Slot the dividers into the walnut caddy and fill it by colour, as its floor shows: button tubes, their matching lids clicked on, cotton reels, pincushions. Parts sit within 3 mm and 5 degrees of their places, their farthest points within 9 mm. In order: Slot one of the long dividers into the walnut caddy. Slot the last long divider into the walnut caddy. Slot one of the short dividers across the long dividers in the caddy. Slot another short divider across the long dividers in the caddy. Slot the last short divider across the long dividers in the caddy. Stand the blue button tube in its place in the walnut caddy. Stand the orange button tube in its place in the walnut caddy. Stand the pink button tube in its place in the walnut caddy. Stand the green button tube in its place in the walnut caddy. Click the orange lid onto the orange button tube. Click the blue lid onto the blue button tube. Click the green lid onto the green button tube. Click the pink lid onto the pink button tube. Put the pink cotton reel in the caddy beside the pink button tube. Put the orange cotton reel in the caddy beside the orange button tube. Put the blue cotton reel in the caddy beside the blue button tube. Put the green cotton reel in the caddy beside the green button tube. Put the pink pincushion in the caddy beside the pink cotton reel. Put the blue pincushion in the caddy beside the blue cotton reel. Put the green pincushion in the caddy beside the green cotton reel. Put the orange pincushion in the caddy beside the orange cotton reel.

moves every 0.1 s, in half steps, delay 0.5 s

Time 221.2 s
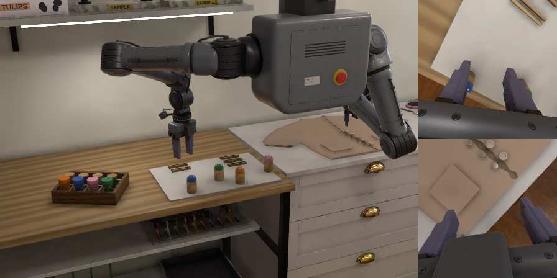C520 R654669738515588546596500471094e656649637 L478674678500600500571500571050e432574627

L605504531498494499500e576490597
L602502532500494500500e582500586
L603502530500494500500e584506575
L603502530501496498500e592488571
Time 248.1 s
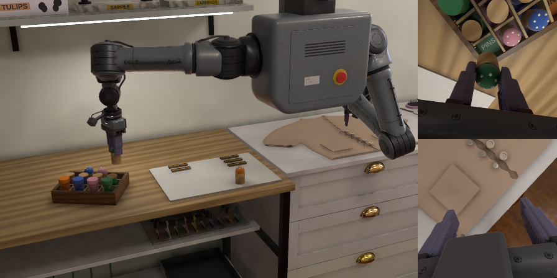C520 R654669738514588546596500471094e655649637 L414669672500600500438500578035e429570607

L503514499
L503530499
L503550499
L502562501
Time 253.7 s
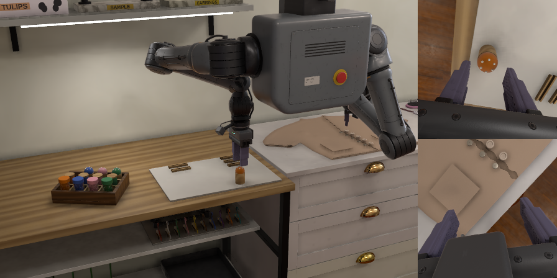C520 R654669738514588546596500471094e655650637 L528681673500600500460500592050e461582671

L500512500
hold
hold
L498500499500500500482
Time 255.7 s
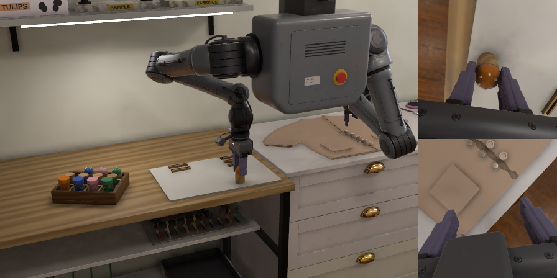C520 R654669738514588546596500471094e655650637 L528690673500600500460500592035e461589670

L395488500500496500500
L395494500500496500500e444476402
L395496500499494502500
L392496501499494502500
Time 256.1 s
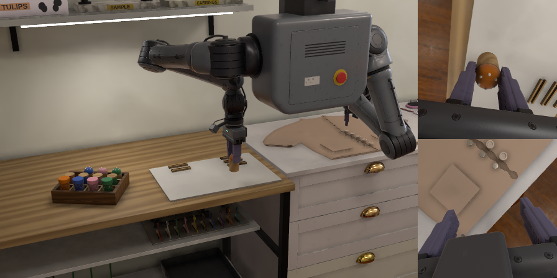C520 R654668738514588546596500471094e656650637 L520677673500600500460500592035e453578665

L392496501500494500500
L393494499500494500500
L393494499500494500500
L394494502502494501500e492492441
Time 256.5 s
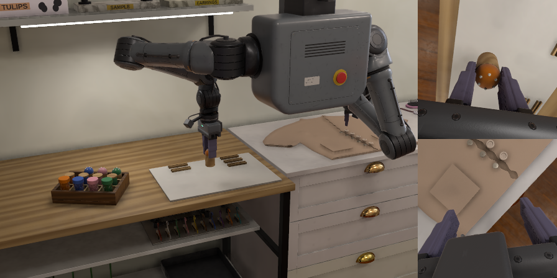C520 R654669738514588546596500471094e655650637 L497673674500600500457500590035e438572644

L394496502501494503500e495490455
L394494502499494502500
L395494500500494500500
L395494500500494500500
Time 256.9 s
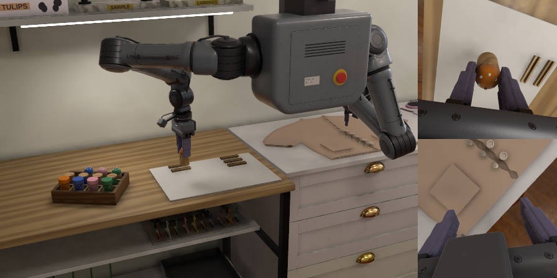C520 R654669738514588546596500471094e655650637 L473672674500600500453500588035e431570624

L393496499499494502500
L394494502501494503500
L394494502502494501500e503496507
L392494501500494500500e500490517
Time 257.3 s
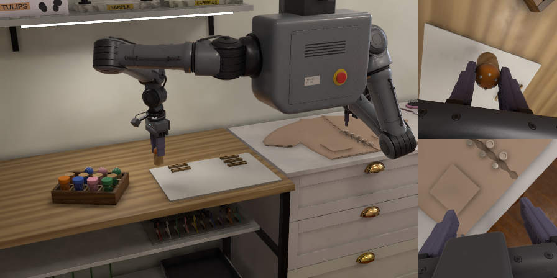C520 R654669738514588546596500471094e655650637 L450671675500600500449500586035e429569613

L394494502500494500500
L395494500501494503500
L396496499501494503500
L393496499
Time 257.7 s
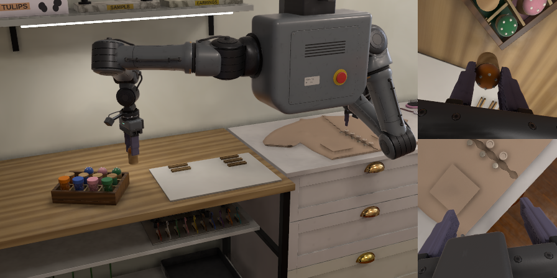C520 R654669738514588546596500471094e655650637 L426670675500600500445500583035e429569609

L394494502500496500500
L406498503499496502500
L424504501499496502500
L453514501
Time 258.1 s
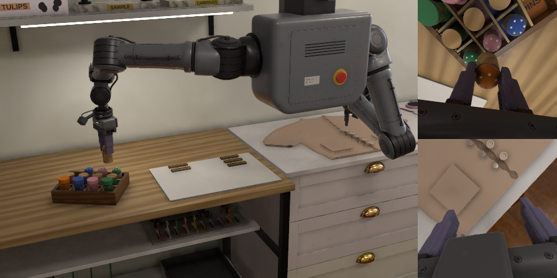C520 R654669738514588546596500471094e655649637 L403669676500600500441500581035e430568615

L477520501
L491514499
hold
hold
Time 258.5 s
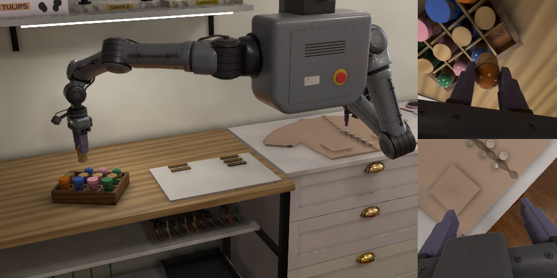C520 R654669738514588546596500471094e655649637 L380668676501600500439500579035e433572630

hold
hold
L500514500
L498532499
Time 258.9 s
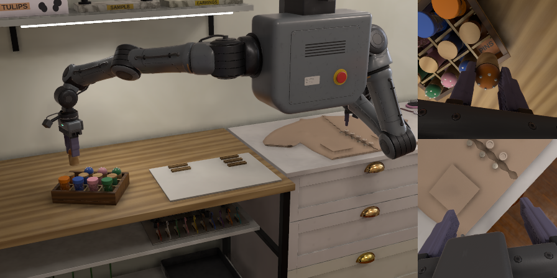C520 R654669738514588546596500471094e655649637 L374671676500600500438500579035e438579641

L501552498
L500562500
L499560502
L499550502
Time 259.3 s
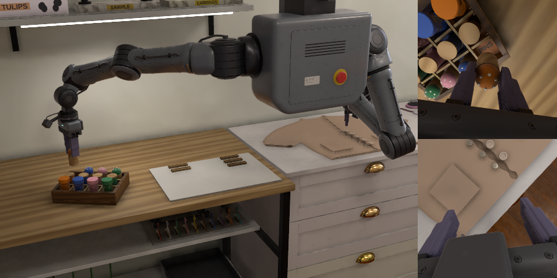C520 R654669738514588546596500471094e655649637 L374671676500600500438500578035e437579641

L497536501
L498524499502500501510
L500512500
hold
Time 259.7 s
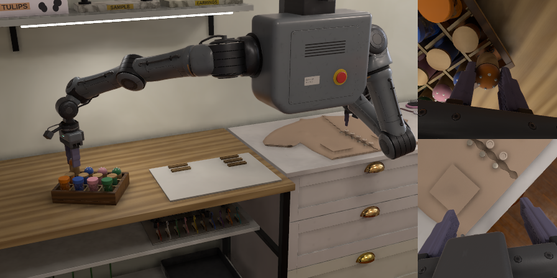C520 R654669738514588546596500470094e655649637 L374683676501600499438501578035e441588645

hold
hold
hold
hold
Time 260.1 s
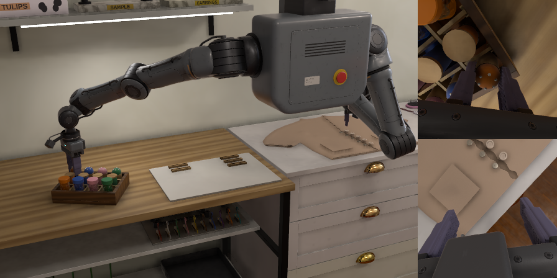C520 R654669738514588546596500471094e655649637 L374690676500600500438500578035e444596646

hold
L500486500
L500470500
L497444501
L502424497498498499540
L512422489498498499540
L524430480500500500540
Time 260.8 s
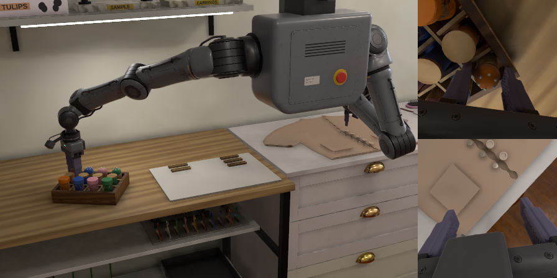C520 R654669738514588546596500471094e655649637 L374690676500600500438500578045e444596646

L531432473500502500540
L541436465500502500540e471438390
Re503500499 L547446464498500499526
L538464470
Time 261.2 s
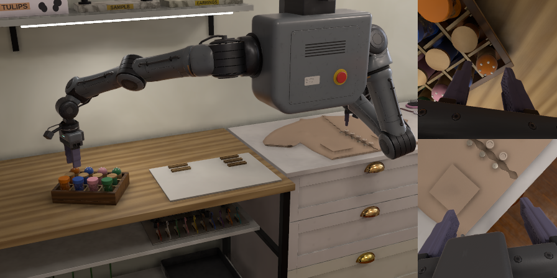C520 R654669738514588546596500471094e655649637 L374679676500600500437500578045e440586644

L524482483
L511492495501500498500
hold
hold
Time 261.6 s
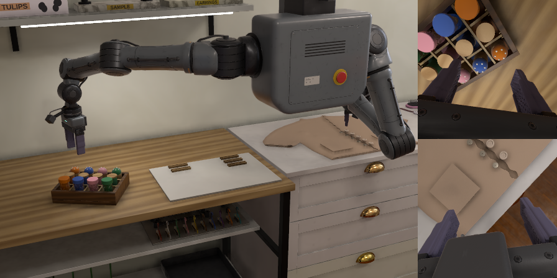C520 R654669738514588546596500471094e654649637 L380663670499600500438499578082e431571621

hold
hold
hold
hold
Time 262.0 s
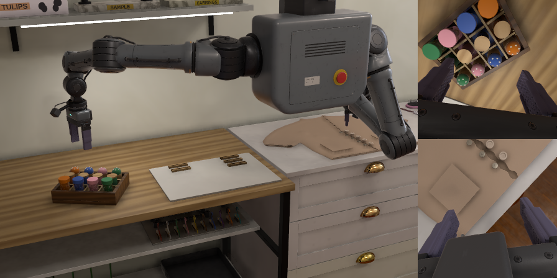C520 R654669738514588546596500471094e655650637 L385658666500600500438500578094e429568611

hold
hold
hold
hold
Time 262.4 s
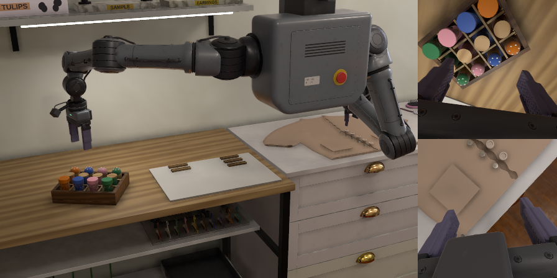C520 R654669738514588546596500471094e655650637 L385658666500600500438500578094e429568611

hold
hold
hold
hold
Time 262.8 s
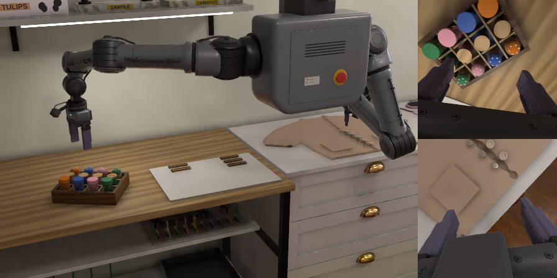C520 R654669738514588546596500471094e655650637 L385658666500600500438500578094e429568611

done
